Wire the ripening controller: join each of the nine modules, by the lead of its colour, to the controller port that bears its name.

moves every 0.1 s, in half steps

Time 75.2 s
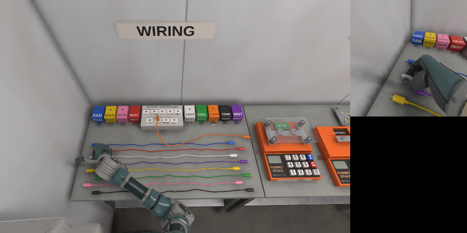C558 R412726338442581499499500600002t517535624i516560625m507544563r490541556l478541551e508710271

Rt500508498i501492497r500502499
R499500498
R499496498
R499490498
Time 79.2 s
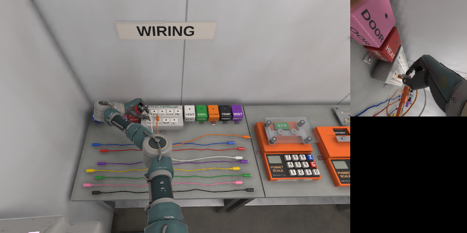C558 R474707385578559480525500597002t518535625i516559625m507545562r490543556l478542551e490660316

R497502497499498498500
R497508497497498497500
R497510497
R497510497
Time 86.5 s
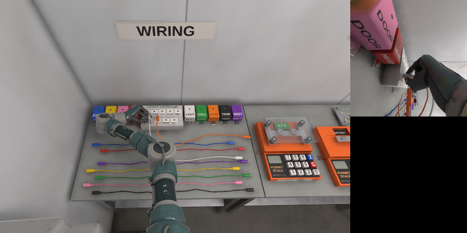C558 R474714384578562495524478595000t511539622i515561626m507545563r489543556l478542551e494666315

R496516491498500494500t507526488
R496508495487500501500
R498500501481500506500
R500494504477500507500
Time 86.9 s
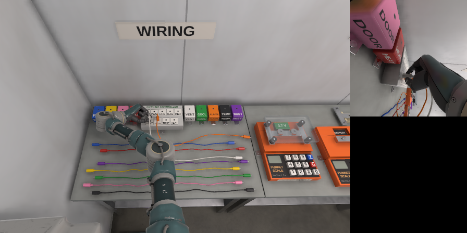C558 R474714384578562490524486596000t511538622i515561626m507545563r489543556l478542551e493665315

R500492504483500507500
Rt507528486i507467483
hold
hold
Rt503521491i504477490
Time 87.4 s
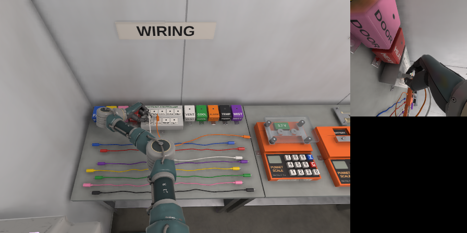C558 R474713385576563486524492597000t513537623i516560625m507545562r489543556l478542551e493664315

Rt501506498i501493498
R496498500t500499500i499500500
Rt499498500i497501500
Rt500498500i499501500
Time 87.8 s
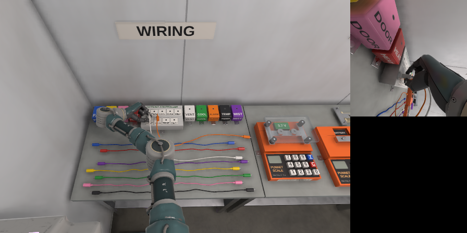C558 R474713385576563486524491597004t512535623i517562626m507545562r489543556l478542551e492664315

Ri498502499
Rt501494500i498505499m500499502r500499502l500499501
Rt502494501m500500504r500498504l500499502
Ri500502500m500499504r500498507l501498505
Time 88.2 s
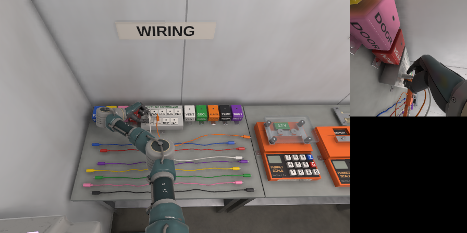C558 R474713385576563487524491597010t513530623i515566625m507544564r490542558l478541552e492664315

Rm499499507r500500504l501499503
Rm499500505r500500504l501499505
Rm500501504l501499504
Rm500501503
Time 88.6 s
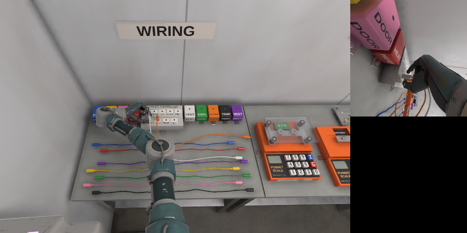C558 R474713385576563487524491597012t514528624i515567625m506544571r490541564l479540558e492664315

Rr500500502
R495496498m500500502l500500501
R480482499m500500502r500499501
R464464502
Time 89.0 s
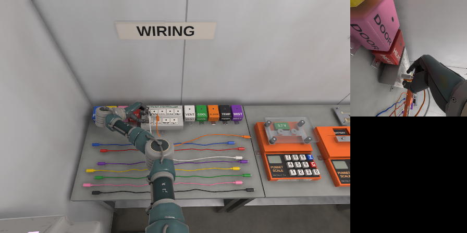C558 R473712385576563486524492597012t514528624i515566625m506544573r490541565l478539560e491663315

R452438504r500499501
R453418502500498500500e466450512
R480408489497496499500e511454515
R518418471497492499500e562466520
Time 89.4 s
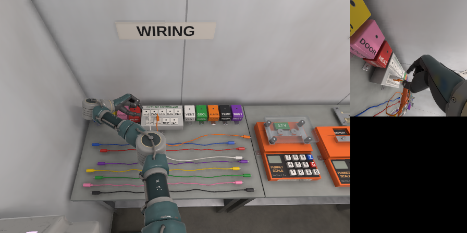C558 R464697386577563487523492597012t514528624i515566625m506544574r490540566l478539560e487655318

R556446451497492499500e606476515
R579472435497492499500e623446515
R589492427496492500500e624422507
R592500423496494500500e613426497
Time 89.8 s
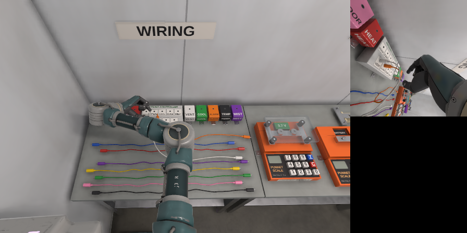C558 R479689374578562492516493599012t514528624i515566625m506544574r490540566l478539560e511644320

R589508422496496500500e604448485
R588512425497496499500e599464477
R587514428497496499500e590468472
R587514428497496499500
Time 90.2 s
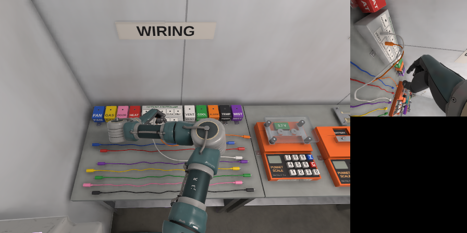C558 R495691360578562494512495599012t514528624i515566625m506544574r490540566l478539560e532635316

R586518426496494500500
R588522425496494500500
R587522428497496499500
R586524430497496499500
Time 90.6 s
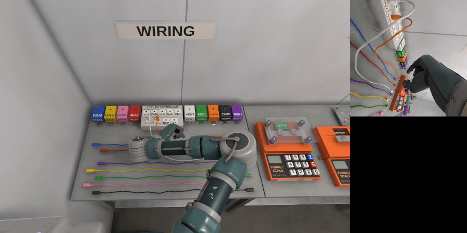C558 R516695343578562496507497600012t514528624i515566625m506544574r490540566l478539560e552635305

R586524430497496499500
R586526430497496499500
R586528430497496499500
R584532431497494499500e562468425
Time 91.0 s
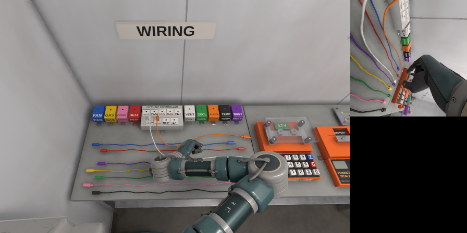C558 R534701328578562498504499600012t514528624i515566625m506544574r490540566l478539560e569636288

R584534431e560486404
R583534434499496498500e568524371
R584542435497496499500e563538353
R580542443497496499500e545516367
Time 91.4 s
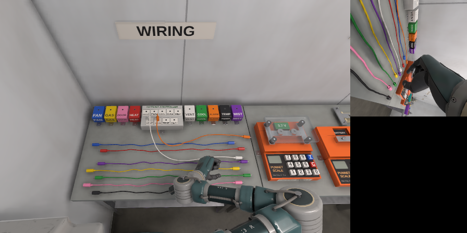C558 R552709314579562500500500600012t514528624i515566625m506544574r490540566l478539560e581638264

R567540457e526506399
R552538470e515500431
R535532481
R524524490
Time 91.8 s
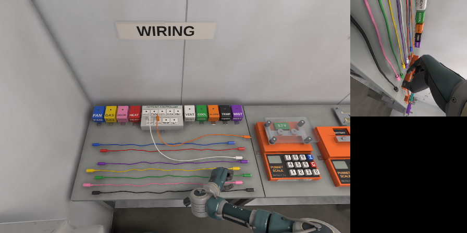C558 R564717307579562500499501600012t514528624i515566625m506544574r490540566l478539560e585638249

R509514496
R501504497
hold
R497498499
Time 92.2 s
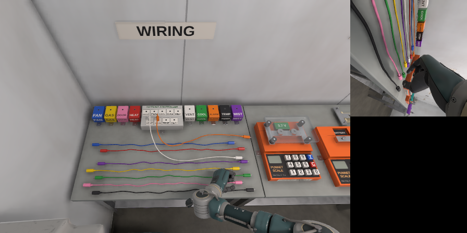C558 R565718307579562500499501600012t514528624i515566625m506544574r490540566l478539560e585638248

R503500501
R518508506
R532518509
R536528509
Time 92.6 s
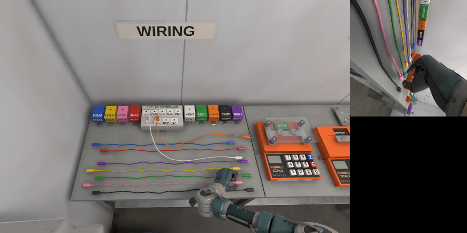C558 R570721308579562500499501600012t514528624i515566625m506544574r490540566l478539560e585638247

R533532506
R520530502
R511522500
R504512498
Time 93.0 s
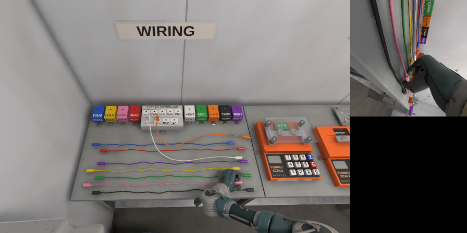C558 R575727309579562500499501600012t514528624i515566625m506544574r490540566l478539560e585639248

hold
Rt501499500
hold
Rt501503500i500497500
R498500496t501504500i501496500
hold
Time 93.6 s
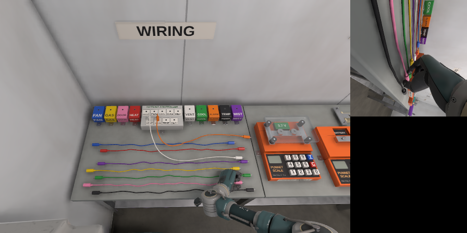C558 R575727309579562500499501600009t514530624i515565626m506544574r490540566l478539560e585639248

R499500498t501504500i501494500
hold
R498500496t500503501i501494500
Rt500503500i501493499
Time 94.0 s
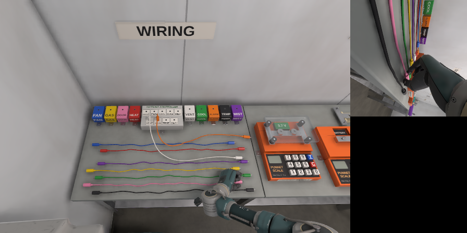C558 R575726309579562500499501600004t515533625i515562626m506544574r490540566l478539560e585639248

Rt500505500i501492499
Rt501508498i502490497r500500499
Rt502520492i504479491m500500497r500500497l501500498
Rt504531486i507468484
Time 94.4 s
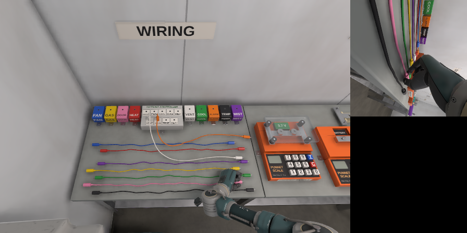C558 R575726309579562500499500600001t515536624i516559626m506544573r490540564l479539559e585639248

Rt504532484i507466482m500500497r500500497l501500497
Rm500500497r500500497
R497496497m500500497l501500497
R488480498m500500497r500500497
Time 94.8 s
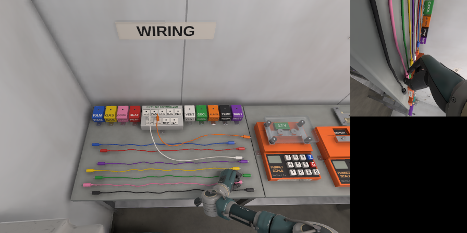C558 R574726309579562500499501600000t515536624i516559626m507544569r490540561l479539555e585639248

R475458502t503527488i506470485m500500497l500500498
R449442508500500504500t502520493i504477491m500500497r500501497l500500498
R424436514499498509500t502514495i503483494m500500497l500500498
R410440517497498514500m500500497r500501497l500501498
